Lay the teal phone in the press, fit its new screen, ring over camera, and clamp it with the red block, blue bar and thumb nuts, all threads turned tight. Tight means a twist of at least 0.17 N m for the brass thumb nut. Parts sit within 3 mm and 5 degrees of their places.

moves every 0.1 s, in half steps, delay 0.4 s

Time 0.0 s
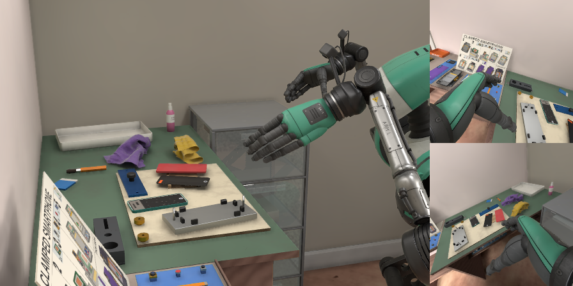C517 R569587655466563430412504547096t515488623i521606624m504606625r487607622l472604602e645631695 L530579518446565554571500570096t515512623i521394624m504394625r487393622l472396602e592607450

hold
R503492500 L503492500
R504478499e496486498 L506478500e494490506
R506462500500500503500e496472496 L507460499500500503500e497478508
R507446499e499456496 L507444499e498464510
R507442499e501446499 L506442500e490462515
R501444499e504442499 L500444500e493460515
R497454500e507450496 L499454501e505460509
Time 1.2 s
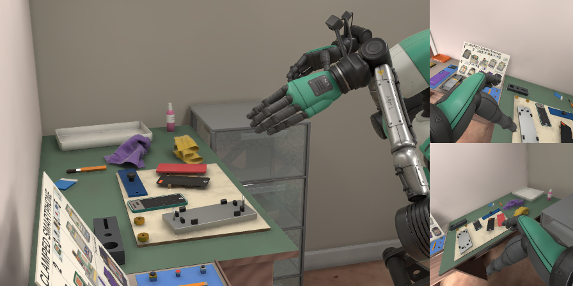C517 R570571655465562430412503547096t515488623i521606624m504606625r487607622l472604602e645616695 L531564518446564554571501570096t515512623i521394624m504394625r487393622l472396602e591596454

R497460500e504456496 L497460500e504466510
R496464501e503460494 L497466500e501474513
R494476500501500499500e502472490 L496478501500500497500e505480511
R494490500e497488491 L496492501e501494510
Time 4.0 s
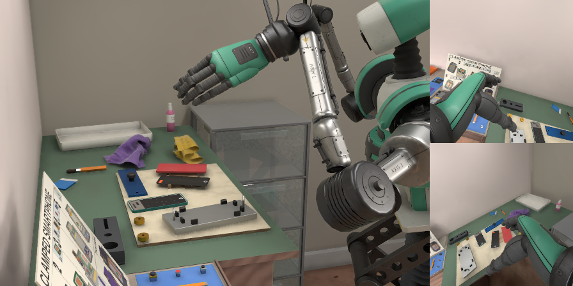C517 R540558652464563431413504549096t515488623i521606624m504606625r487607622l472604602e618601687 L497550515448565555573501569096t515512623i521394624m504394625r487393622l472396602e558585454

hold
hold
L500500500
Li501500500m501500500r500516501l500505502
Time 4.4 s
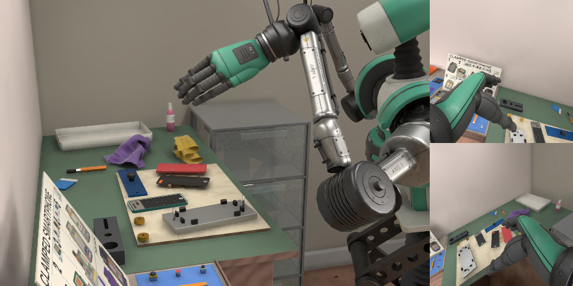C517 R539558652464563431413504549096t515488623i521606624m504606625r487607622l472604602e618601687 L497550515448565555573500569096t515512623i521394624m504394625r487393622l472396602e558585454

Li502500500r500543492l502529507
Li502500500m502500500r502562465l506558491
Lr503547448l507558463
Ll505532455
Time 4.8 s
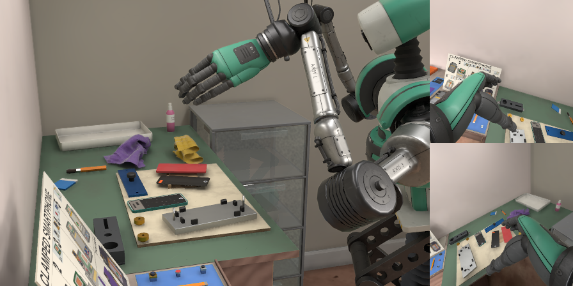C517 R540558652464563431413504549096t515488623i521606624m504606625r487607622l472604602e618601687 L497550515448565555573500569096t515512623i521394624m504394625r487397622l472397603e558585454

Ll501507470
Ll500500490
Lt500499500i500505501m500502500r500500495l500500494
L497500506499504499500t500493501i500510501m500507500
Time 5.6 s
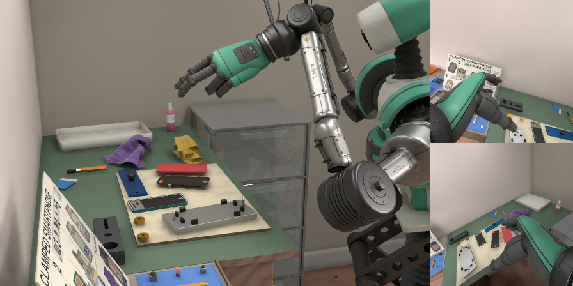C517 R540558652464563431413504549096t515488623i521606624m504606625r487607622l472604602e618601687 L497550515448565555573500569096t515511623i523398625m506395625r490460568l479462561e558585454

L473532550487538493500t500497500m500505500
L473542550485538493500t500493500i500504500m500502500
L473548550485536493500t500498500i500501500m500501500
L473556550485536495500m500501500
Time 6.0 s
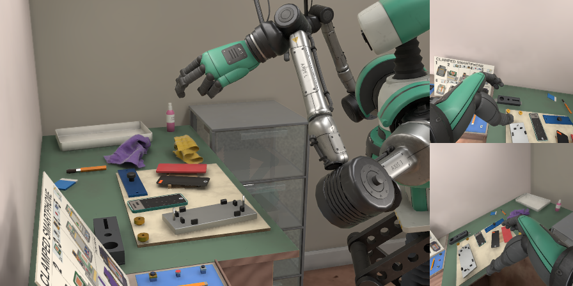C517 R540558652464563431413504549096t515488623i521606624m504606625r487607622l472604602e618602687 L494553522460570559583500556070t515495624i524410626m506410625r490460566l479461559e557584454

L475562552486538497500
L475570552486538497500
L475578552484538498500
L475586552484536501500
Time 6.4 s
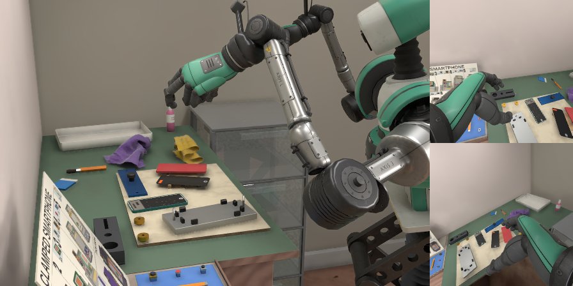C517 R540558652464563431413504549096t515488623i521606624m504606625r487607622l472604602e618602687 L488564533482579558596501529064t515492624i524414626m506413625r490460566l479461559e552587460

L475592552484536501500
L476594553484536501500
L476596553486538503500
L478596552484538504500
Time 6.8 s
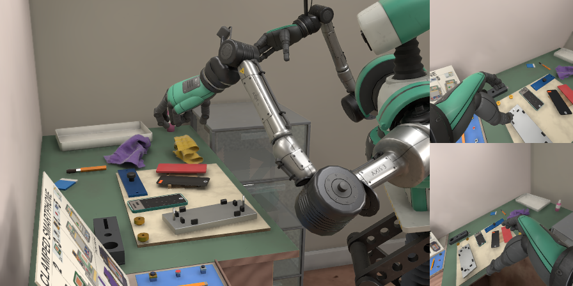C517 R540558652464563431413504549096t515488623i521606624m504606625r487607622l472604602e618602687 L484578542497585552600501505064t515493624i524413626m506413625r490460566l479461559e550591464

L478592552486536505500
L476586553484536507500
L476582553486536508500e483512543
L478574552486538508500
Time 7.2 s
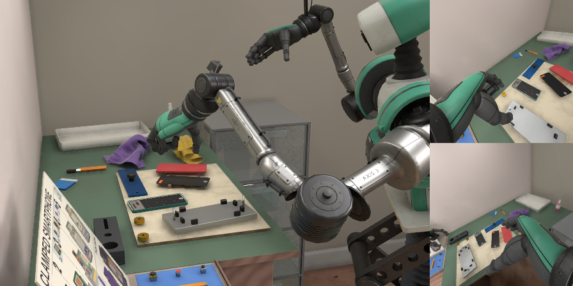C517 R540558652464563431413504549096t515488623i521606624m504606625r487607622l472604602e618602687 L479597553509590542598501479064t515493624i524413626m506413625r490460566l479461559e547598470

L478568552487538510500
L479562553487536510500
L479556553488536511500
L479550553490536513500
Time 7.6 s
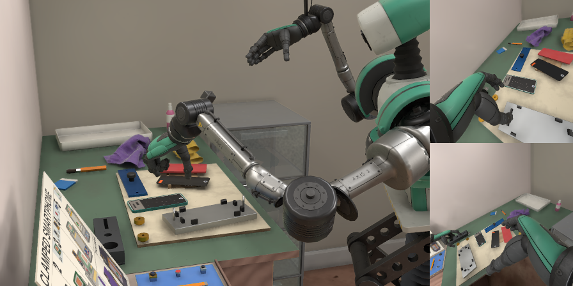C517 R540558652464563431413504549096t515488623i521606624m504606625r487607622l472604602e618601687 L474617564514595527587501451064t515493624i524413626m506413625r490460566l479461559e543602482

L479546553488538514500
L480538552490538515500
L480530552491538514500
L480526552493536515500
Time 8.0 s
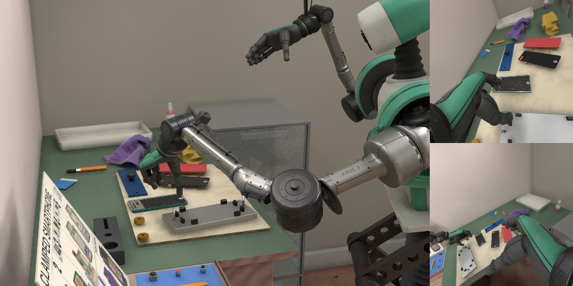C517 R540558652464563431413504549096t515488623i521606624m504606625r487607622l472604602e618602687 L470629575513598515571501430064t515493624i524413626m506413625r490460566l479461559e539603494

L480520552493536515500
L484514541494530514500
L488506528496520510500
L494502514500510506500
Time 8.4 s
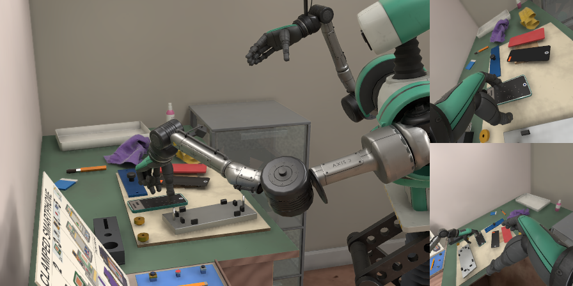C517 R540558652464563431413504549096t515488623i521606624m504606625r487607622l472604602e618601687 L465636585507600505550501414064t515493624i524413626m506413625r490460566l479461559e537600509

hold
hold
hold
hold
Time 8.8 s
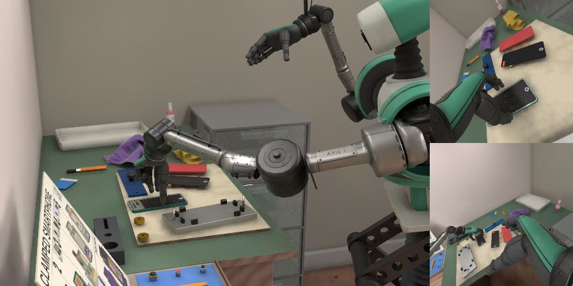C517 R540558652464563431413504549096t515488623i521606624m504606625r487607622l472604602e618601687 L462638591501600502536501407064t515493624i524413626m506413625r490460566l479461559e536596519

L500506497499500501500
L502512493497498503500
L502518493
L500516497
L500514500
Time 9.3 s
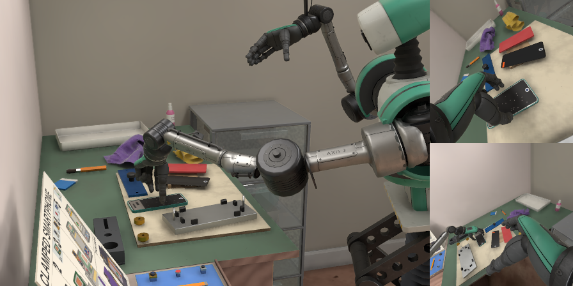C517 R540558652464563431413504549096t515488623i521606624m504606625r487607622l472604602e618602687 L462638591500600502536502407064t515493624i524413626m506413625r490460566l479461559e536596519

L501508501
L500506500
hold
hold
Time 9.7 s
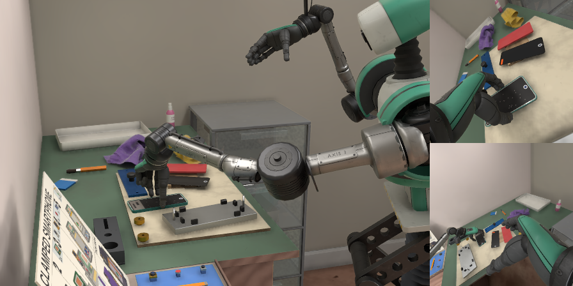C517 R540558652464563431413504549096t515488623i521606624m504606625r487607622l472604602e618602687 L462642590499600501537501407064t515493624i524413626m506413625r490460566l479461559e537598518

L501504499t500495500i500501500m500502500
Lt500491500i500504500m500504500r500499499l500500499
Lr500499498l500500498
Lt501492500m500504500r500500497
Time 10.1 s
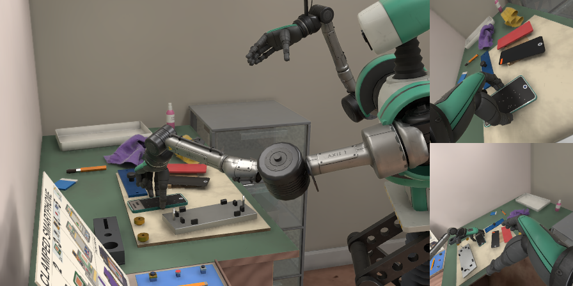C517 R540558652464563431413504549096t515488623i521606624m504606625r487607622l472604602e618602687 L462642591499600501537501407066t515494624i524413625m506413625r490460566l479461559e537598518

L500502500r500500498l501500498
Lr500500498
L500502500
L500500500t501492500i500504500m500504500
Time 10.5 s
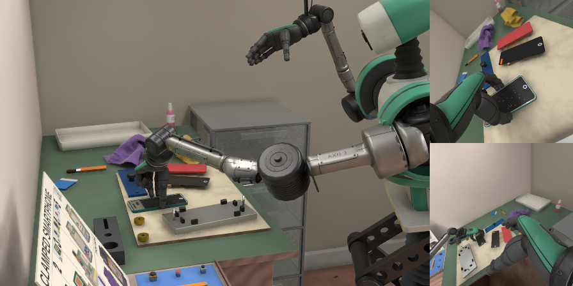C517 R540558652464563431413504549096t515488623i521606624m504606625r487607622l472604602e618602687 L462642591499600501537502407063t515492624i524414625m506414625r490459564l478461558e537598518

hold
hold
Lt500491500i499505500m500505500l500499499
L500502497t500491499i499505500m500506499r500499499
Lt500490499i500505500l500499499
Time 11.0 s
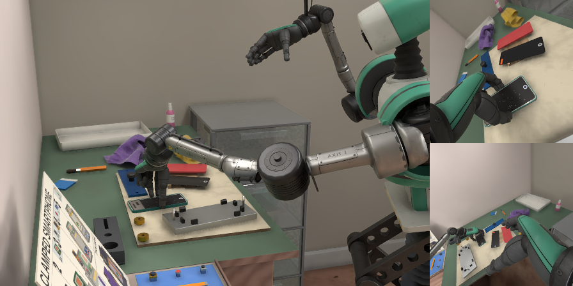C517 R540558652464563431413504549096t515488623i521606624m504606625r487607622l472604602e618602687 L462642591499600501537501407059t515490624i524416625m506416625r490460562l479461556e537598518

Lt501489499i500504500m500507499r500499498l500500499
Lt501488499i500505500l500500499
Lt501487498i500505499m500508498l500500499
Lt501486498i500506499m500509498r499500499l500500499
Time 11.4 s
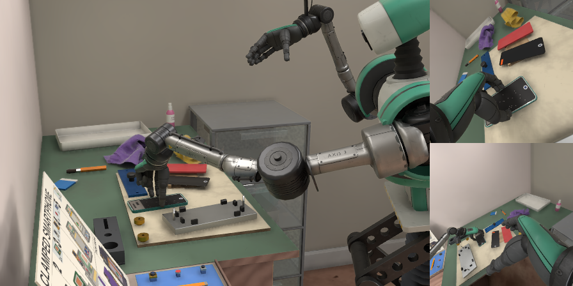C517 R540558652464563431413504549096t515488623i521606624m504606625r487607622l472604602e618602687 L462641591499600501537501407053t515486624i523419625m506417626r490459562l479460556e537598518

Lt501485498r499500498l500499499
Lt501483497i499507499m500510498l500499498
L500502500
L500500500t501481497i499508499m500511498r500499499
L500496500t501480497i499509500r500499499
L501488499t501478496i499509499m500512497r500499499l500500499
L504476496
L513460490
L523446484
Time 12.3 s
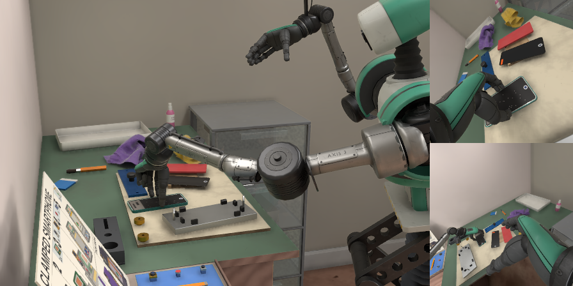C517 R540558652464563431413504549096t515488623i521606624m504606625r487607622l472604602e618602687 L462641591499600501537501407053t515486624i523420625m506417625r490458558l478459552e537598518

L539444474500498500500e497502436
L555450462i499509499r500499499l501499499
L568466452499498499500
L576480447499498499500
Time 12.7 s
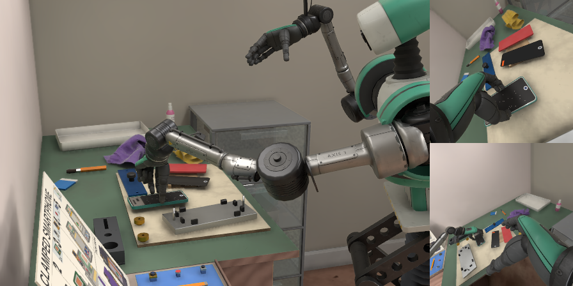C517 R540558652464563431413504549096t515488623i521606624m504606625r487607622l472604602e618602687 L464636589499600501537501407052t514486624i523420625m506417625r490457557l478459552e536598513

L580492445
L583498445501498499500
L578500448501496499500
L568502455
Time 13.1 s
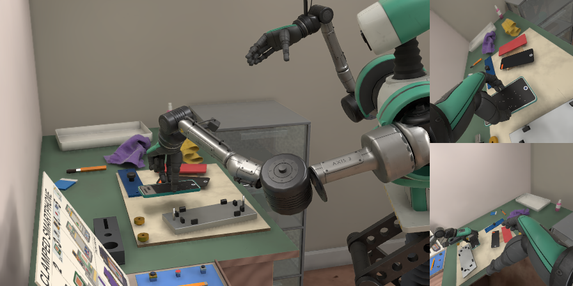C517 R540558652464563431413504549096t515488623i521606624m504606625r487607622l472604602e618602687 L475627581498600500538501408052t514486624i523420625m506417625r490457556l478458551e538601496

L552508464
L537520475
L522526485e516504476
L509524495
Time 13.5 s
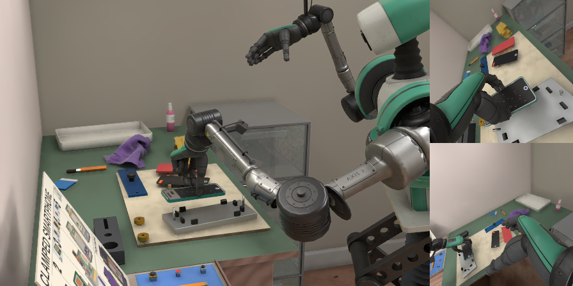C517 R540558652464563431413504549096t515488623i521606624m504606625r487607622l472604602e618602687 L491627571498600501540502408052t514486624i523420625m506417625r490456556l478458551e545605480

L501516499
hold
hold
hold
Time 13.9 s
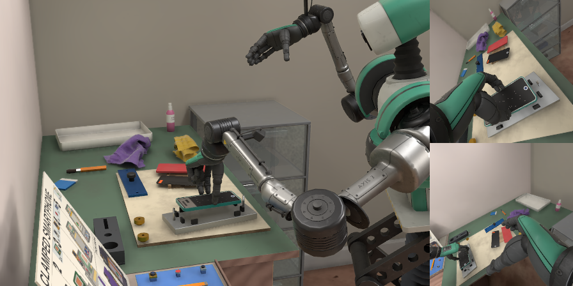C517 R540558652464563431413504549096t515488623i521606624m504606625r487607622l472604602e618601687 L498631566498600501540501408052t514486624i523420625m506417625r490456556l478458551e549607475

hold
hold
L501500501500496500500
L501502501500494500500
L503504503501494499500
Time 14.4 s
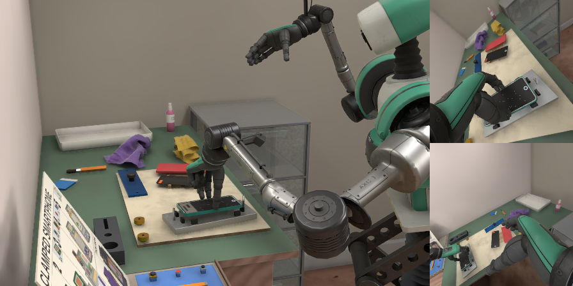C517 R540558652464563431413504549096t515488623i521606624m504606625r487607622l472604602e618602687 L498633566499600501540501408052t514486624i523420625m506417625r490456556l478458551e549607475

L501504501
L500506500500498500500
L501506499
L501508499
L501508499
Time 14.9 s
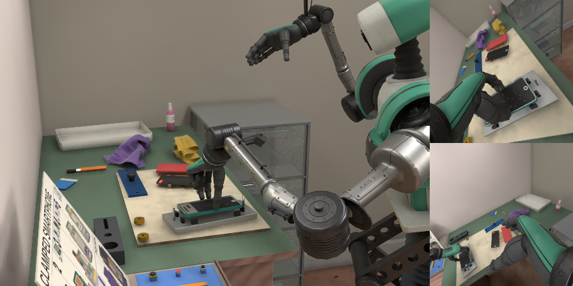C517 R540558652464563431413504549096t515488623i521606624m504606625r487607622l472604602e618602687 L498633566499600501543501410052t514486624i523420625m506417625r490456556l478458551e549607475

L500508500
L500508500
L501508501
L500508500
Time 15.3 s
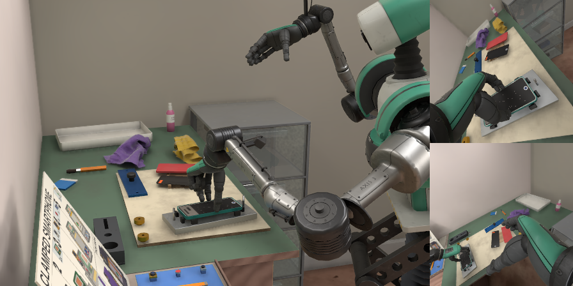C517 R540558652464563431413504549096t515488623i521606624m504606625r487607622l472604602e618602687 L498635566499600501544501410052t514486624i523420625m506417625r490456556l478458551e550608474

L500504500
L500502500
hold
hold
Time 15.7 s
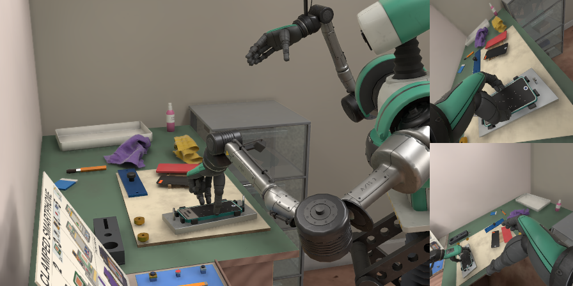C517 R540558652464563431413504549096t515488623i521606624m504606625r487607622l472604602e618602687 L498637566499600501544501410052t514486624i523420625m506417625r490456556l478458551e550609474

Rm500499500
Ri498500500m500485500r500492501l500499501
Ri496500500m500453485r500462496l502480507
Ri495500500m501445465r502437471l505448498
Rm502459453r502447450l507438471
Ri498500500m502483465r502474452l505459452
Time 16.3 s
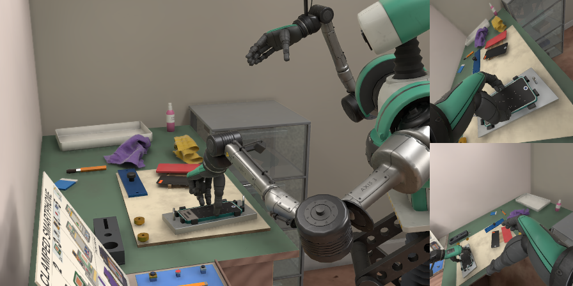C517 R540558652464563431413504549096t515488623i521606624m504602625r487605622l472604602e618602687 L498637567499600501544501410052t514486624i523420625m506417625r490456556l478458551e550609474

Rm501495483r501496473l502487464
Rl500500483
Rr500500497
Rm500500499l500501497 L500498500
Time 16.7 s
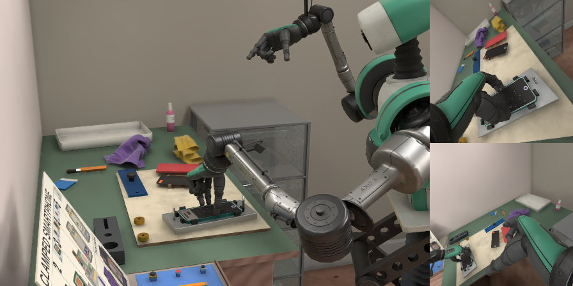C517 R540558652464563431413504549072t515488623i516604624m506545580r489540576l479538578e618602687 L498637567499600501544501410052t514486624i523420625m506417625r490456556l478458551e550609474

Rr500500499l501500498
Rl501501499
hold
R499500499501498499500t500504501i500496501 L500500500t503479497m500512498
R490504496506492497500t500510501i500491501 Lt502488499i500503500m500506499r500501502l501502502
